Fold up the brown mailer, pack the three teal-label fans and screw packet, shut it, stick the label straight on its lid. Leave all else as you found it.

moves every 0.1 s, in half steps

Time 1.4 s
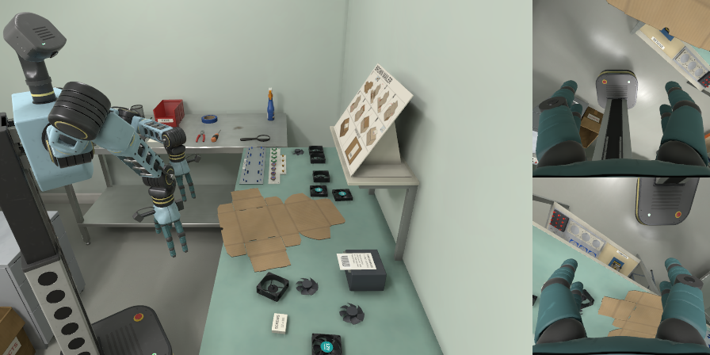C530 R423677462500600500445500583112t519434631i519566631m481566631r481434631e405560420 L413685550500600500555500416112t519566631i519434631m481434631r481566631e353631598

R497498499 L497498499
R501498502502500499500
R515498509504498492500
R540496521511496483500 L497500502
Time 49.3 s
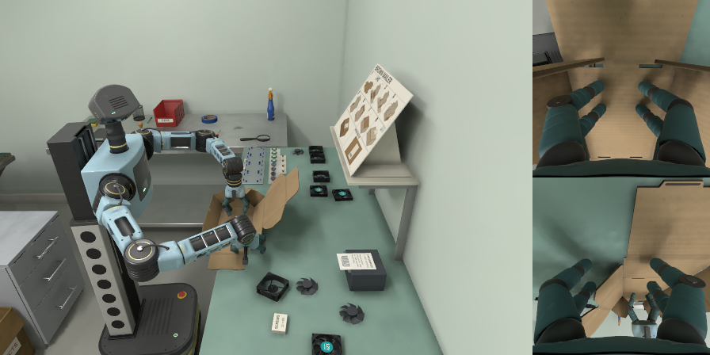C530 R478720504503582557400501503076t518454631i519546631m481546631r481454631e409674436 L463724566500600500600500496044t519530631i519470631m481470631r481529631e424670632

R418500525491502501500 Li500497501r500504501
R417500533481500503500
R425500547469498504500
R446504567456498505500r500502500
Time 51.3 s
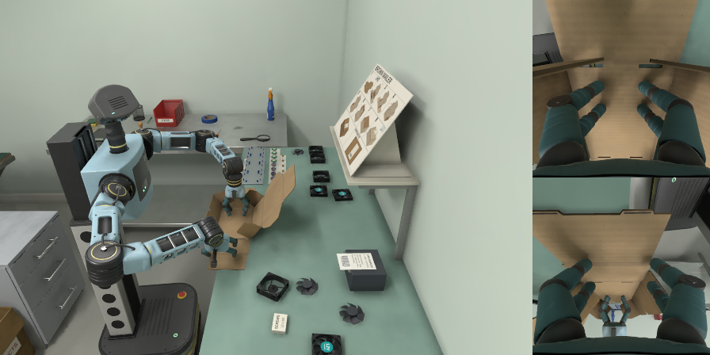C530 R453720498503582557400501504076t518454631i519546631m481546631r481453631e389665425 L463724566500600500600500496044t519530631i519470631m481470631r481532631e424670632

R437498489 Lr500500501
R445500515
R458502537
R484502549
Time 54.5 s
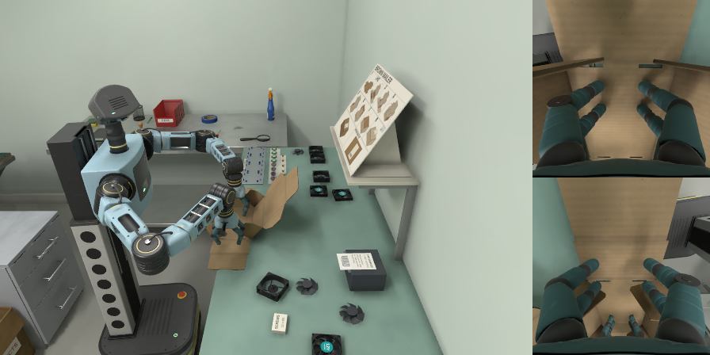C530 R460714511501599516400500504055t518465631i519536631m481537632r481464631e416671441 L463724566500600500600500496044t519530631i519470631m481470631r481531631e424670632

R502410506482532505500t500511500i500489500m500488500r500512500
R502442518487562506500t500504499i500495499m500494499r500505499e533472528 Lr500493500
R503470529491586508500t500515496i500476493m500476493r500524493
R503482534496596508500t500505499i500493498m500493498r500507498
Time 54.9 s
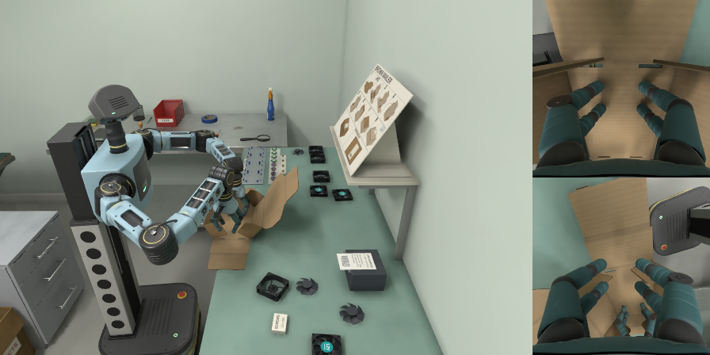C530 R460702513501600508405499531032t518476630i519523630m481525630r481476630e421666445 L463724566500600500600500496044t519530631i519470631m481470631r481531631e424670632

R501488535496600508500t500516495i500478492m500477492r500522492 Lr500493499
R505490533497600507500t500495502i500508503m500507503r500492503
R504494528496600505500 Li500499501
R507498522495600503500
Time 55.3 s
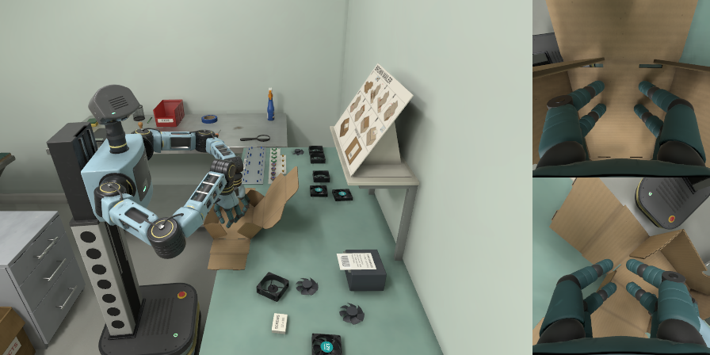C530 R461700518501600505436497577022t518479630i519517629m481518630r481482629e426666450 L463724566500600500600500496044t519530631i519470631m481470631r481526631e424670632

R508502519495600503500e516484521 Li500498501r500502500
R508504516495598503500e514478517 Lr500505501
R507502514495586503500m500501500
R508502512497568502500i500501500
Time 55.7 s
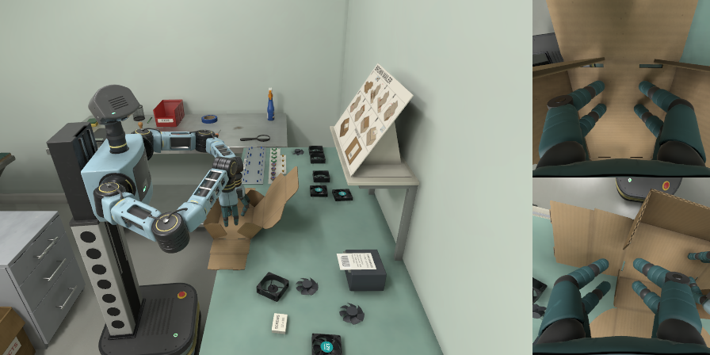C530 R462701520501600501485499599031t518476631i519523631m481524631r481476631e428663454 L463724566500600500600500496044t519531631i519470631m481470631r481527631e424670632

R504502507498542501500 Lr500504500
Lr500505500
R501500502500508500500 Li500497501
Lt500501501r500504501
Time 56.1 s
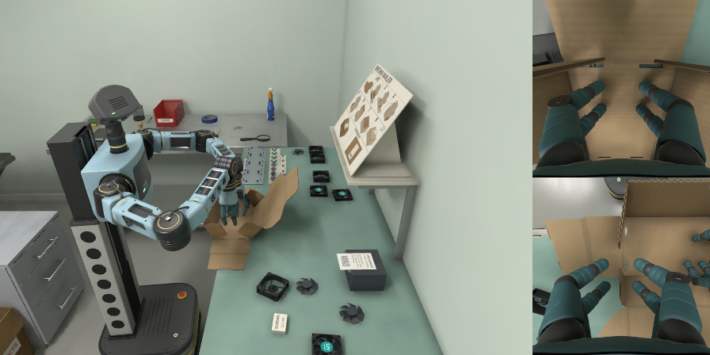C530 R462701521500600500504500600032t518476631i519524631m481524631r481476631e429663455 L463724566500600500600500496044t519531631i519470631m481470631r481530631e424670632

Lm500499501r500501501
hold
R513508498 Lt500500501r500499500
R536518496 Li500497501
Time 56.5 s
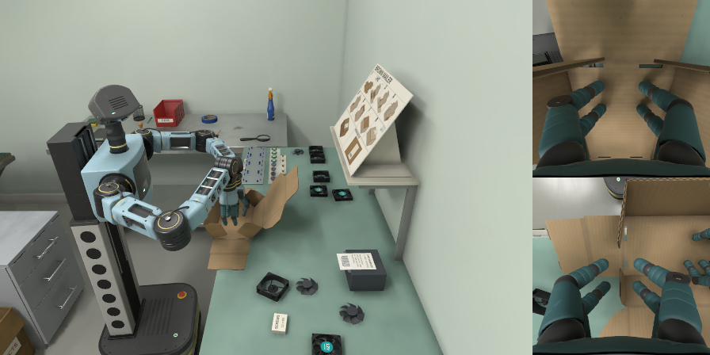C530 R463701521500600500504500600032t518476631i519524631m481524631r481476631e429663455 L463724566500600500600500496044t519530631i519470631m481470631r481531631e424670632

R544532495 Lt500501500m500499501
R536544496
R519548497 Li500497501
R509544499 Lt500501500m500499501
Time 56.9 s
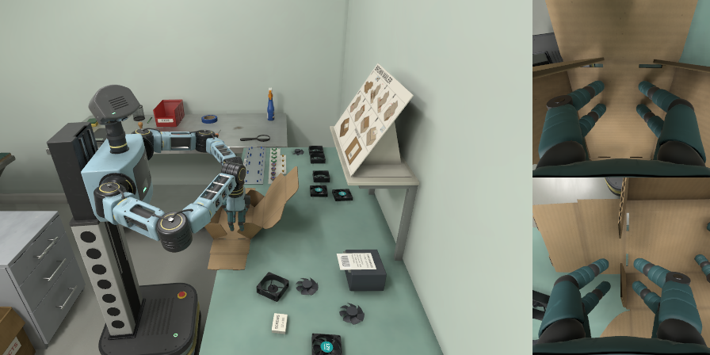C530 R468708520500600500504500600032t518476631i519524631m481524631r481476631e429665456 L463724566500600500600500496044t519530631i519470631m481470631r481530631e424670632

R503530501
R501518502
Lt500500501
hold
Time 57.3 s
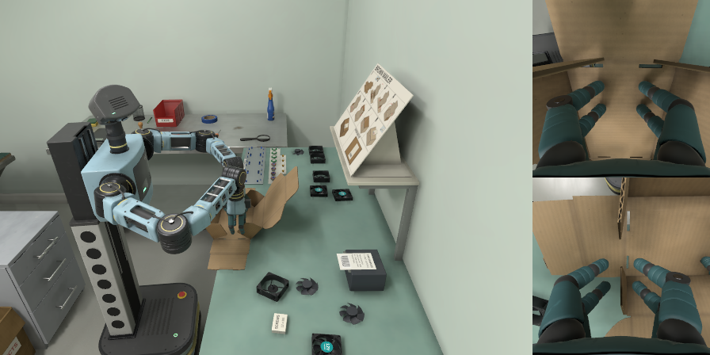C530 R468711520500600500504500600032t518476631i519524631m481524631r481476631e429666456 L463724566500600500600500496044t519530631i519470631m481470631r481530631e424670632

hold
Rm500493500r500509500
Rm500482496r500517496
Rm500482495r500518495
Rm500483494r500517494 Lr500499501
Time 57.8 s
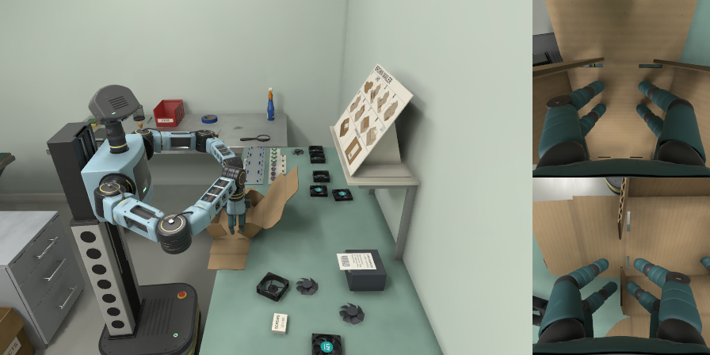C530 R468711520500600500504500600032t518476631i519524631m481511629r481489629e429666456 L463724566500600500600500496044t519530631i519470631m481470631r481530631e424670632

Rm500487495r500513495
Rm500485494r500515494
Rm500485493r500516493
Lr500499500
Rr500515492
Rm500485492
Lt500501500
hold
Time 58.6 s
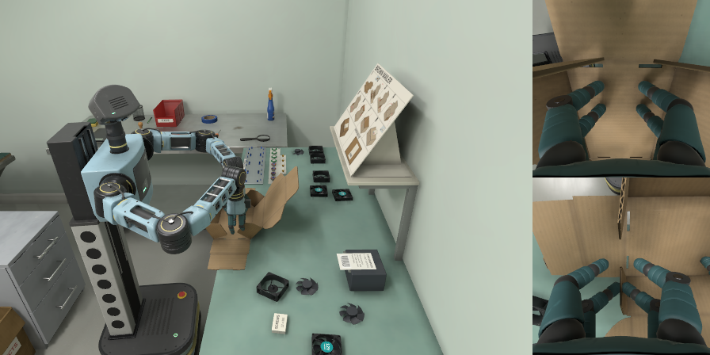C530 R468711520500600500504500600032t518476631i519524631m481507628r481493628e429666456 L463724566500600500600500496044t519530631i519470631m481470631r481530631e424670632

hold
R494504502
R485508503
R473516503
R467522505
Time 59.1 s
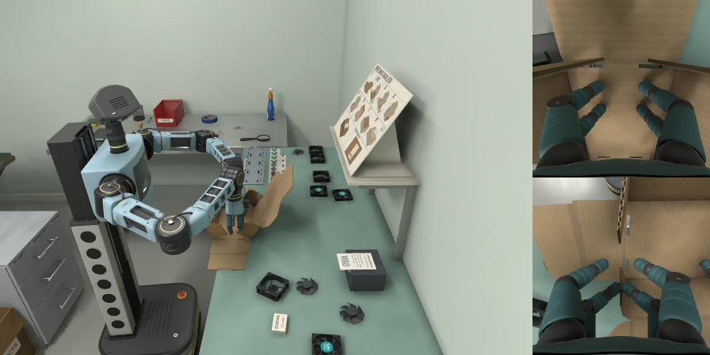C530 R466711521500600500504500600032t518476631i519524631m481507628r481493628e429667455 L463724566500600500600500496044t519530631i519470631m481470631r481530631e424670632

R467526505
R468530506
R474528505
R481524503
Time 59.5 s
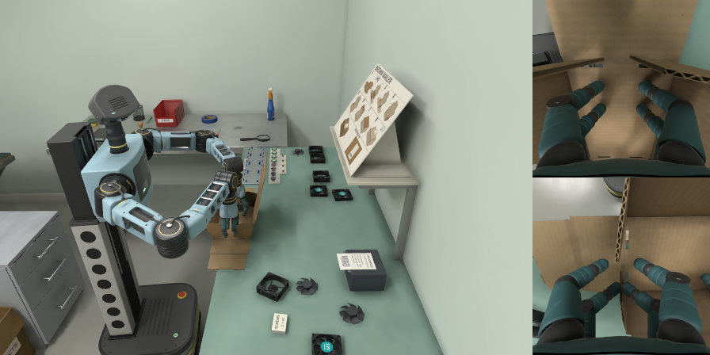C530 R461716521501600500504500600032t518476631i519524631m481507628r481493628e427669453 L463724566500600500600500496044t519530631i519470631m481470631r481530631e424670632

R488516500 Lt500501501
R494510502 Li500497502
hold
hold
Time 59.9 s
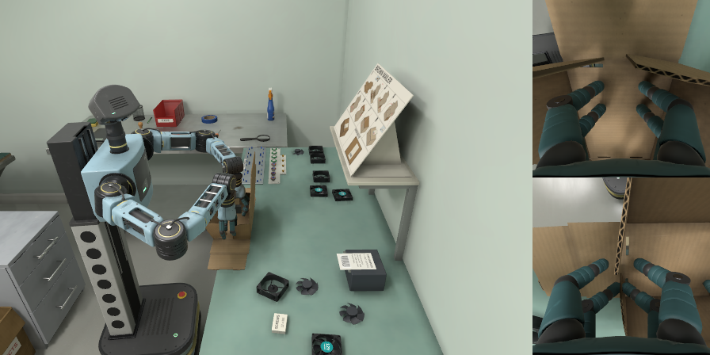C530 R459717521501600500504500600032t518476631i519524631m481507628r481493628e427670453 L463724566500600500600500496044t519530631i519470631m481470631r481530631e424670632

hold
Rt500517499i500490501m500486493r500513492 Lr500498501
Rt500520498i500483496r500514492
Ri500482495
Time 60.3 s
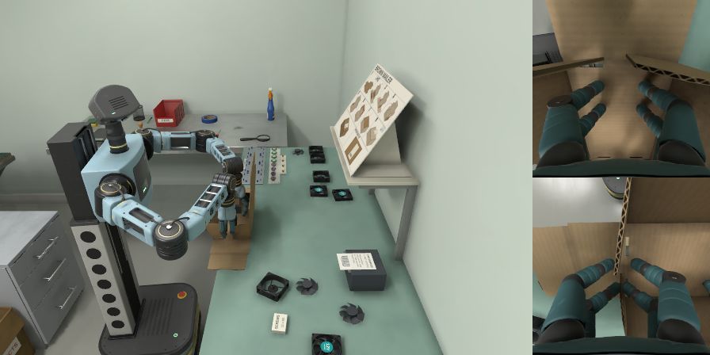C530 R459717521500600500504500600012t518489631i519517631m481507628r481493628e427670453 L463724566500600500600500496044t519530631i519470631m481470631r481530631e424670632

Ri500482493 Lr500498500
Ri500485494
Rt500505499i500483492
Rt501508497i500482490 Lm500500501
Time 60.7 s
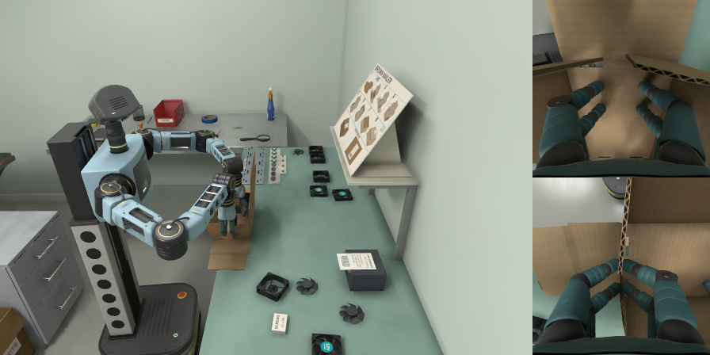C530 R459717521500600500504500600000t518492631i519507628m481507628r481493628e427670453 L463724566500600500600500496044t519530631i519470631m481470631r481530631e424670632

hold
Li500498501
Rt499505497
Rt499508496
Rt499512494
Rt499515493
Rt499518491
